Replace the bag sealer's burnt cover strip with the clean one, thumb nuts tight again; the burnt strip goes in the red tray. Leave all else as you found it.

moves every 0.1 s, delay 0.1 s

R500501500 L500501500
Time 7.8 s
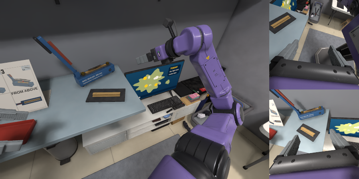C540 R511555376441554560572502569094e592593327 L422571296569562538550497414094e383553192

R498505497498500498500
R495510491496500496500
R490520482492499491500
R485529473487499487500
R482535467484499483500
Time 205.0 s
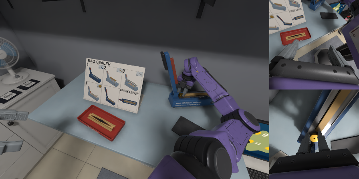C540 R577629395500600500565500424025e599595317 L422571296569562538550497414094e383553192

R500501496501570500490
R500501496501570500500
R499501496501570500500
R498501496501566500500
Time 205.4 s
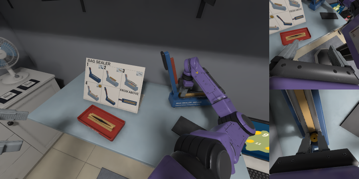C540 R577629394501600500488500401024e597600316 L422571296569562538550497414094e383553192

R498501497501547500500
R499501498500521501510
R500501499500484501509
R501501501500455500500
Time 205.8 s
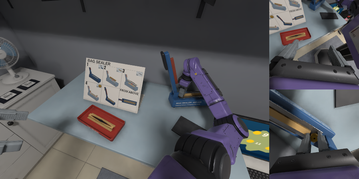C540 R576629393501600500433500426029e595604317 L422571296569562538550497414094e383553192

R501501503500436500500
R501501504500431500500
R500501504500430500500e508481499
R499500504500430500500
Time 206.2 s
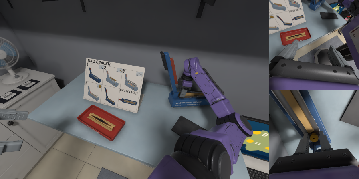C540 R577629394501600500488500401033e597600317 L422571296569562538550497414094e383553192

R498500503500430500500
R498501503500434500500
R499501502500453500500
R499501501
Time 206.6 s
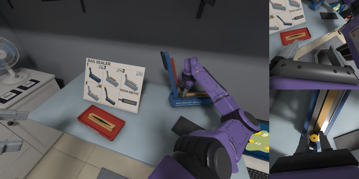C540 R576629395500600500565500424033e599595317 L422571296569562538550497414094e383553193

hold
hold
hold
R501501499500523500483
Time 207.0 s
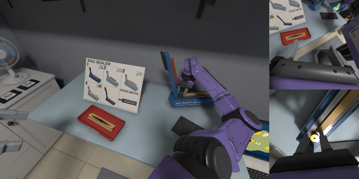C540 R576629396500600501580500440033e599594317 L422571296569562538550497414094e383553192

R502501498500546500500
R502502497500565501500
R502501496500570501500e496512500
R501501496500571500500e496512499
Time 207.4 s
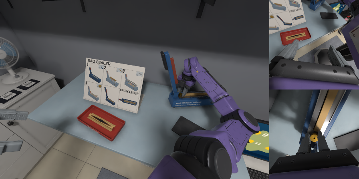C540 R577629395500600500549500413025e599596317 L422571296569562538550497414094e383553192

R500501496500570500500e496511499
R499501495500570500500
R499501496500566500500
R499501496500547500500
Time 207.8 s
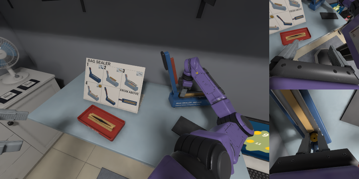C540 R577629394500600500467500405025e597601316 L422571296569562538550497414094e383553192

R499501497500521500510
R500501499500484500509
R501501500500455500500
R502501503500436500500
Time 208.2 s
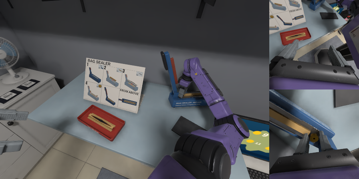C540 R577629393500600499436500423033e596603317 L422571296569562538550497414094e383553192

R501501504500431500500
R500502504500430500500
R499501504500430500500
R499501503500430500500
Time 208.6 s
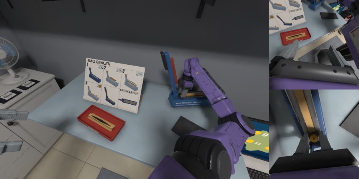C540 R577629394500600500509500400033e598599316 L422571296569562538550497414094e383553192

R498500503500434500500
R498501502500453500500
R499501501500479500483
R501501499500516500500
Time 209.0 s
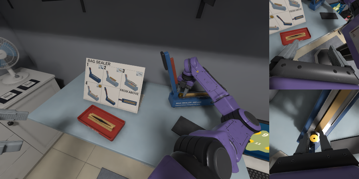C540 R576629395500600500576500435033e599594317 L422571296569562538550497414094e383553192

R502500498500545500500
R502500497500564500500
R502500496501569500500
R501500496501570500500
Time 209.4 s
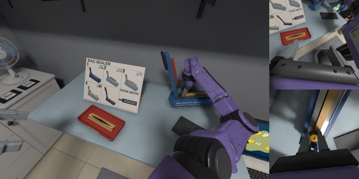C540 R577629395500600500548500413024e598597316 L422571296569562538550497414094e383553192

R500500496501570500500
R499500496501570500500e494512501
R499500496501567500490e495510501
R499500496501547501500
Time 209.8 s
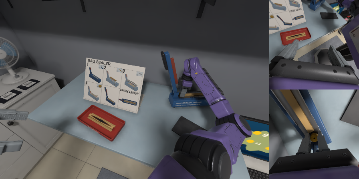C540 R577629394501600500467500406024e596602316 L422571296569562538550497414094e383553192

R500500497500521501510
R501500499500484500509
R502500500500455500500
R501501502500436500500
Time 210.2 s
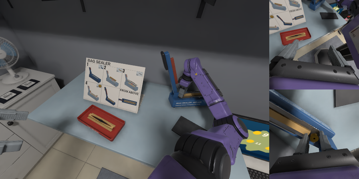C540 R577629393500600500436500423033e595604317 L422571296569562538550497414094e383553192

R500502504500430500500
R499502504500430500500
R499501504500430500500
R499500503500430500500
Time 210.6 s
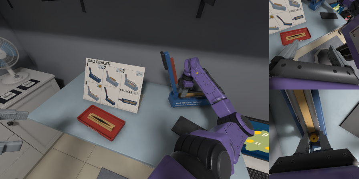C540 R577629394500600500509500400033e597599316 L422571296569562538550497414094e383553192

R498500503500434500500
R499501502500453500500
R499501501500479500483
R501501499500516500500
